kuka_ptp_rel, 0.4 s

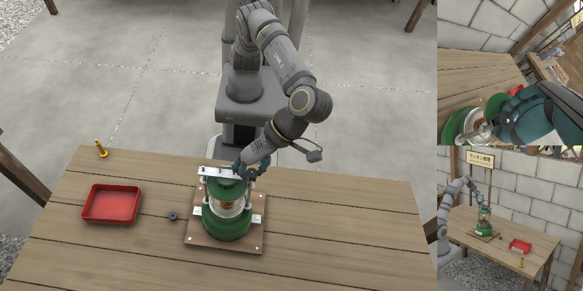R joints -4 29 22 68 -47 87 94, 551 56 290, 0 0 -100, 38 -93 0, 19, tips 14 22 104, 19 52 105, 3 54 104. Torso joints 476. Base. Camera 907 44 868, -59 -11 -80, -15 99 -2

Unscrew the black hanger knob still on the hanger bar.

PTP_REL {A1 18.01, A2 -12.54, A3 6.66, A4 16.73, A5 20.75, A6 -32.47, A7 -52.42}
GRIP(3.4)
SET_index({index_x -0.6, index_y 1.2, index_z 0.2})
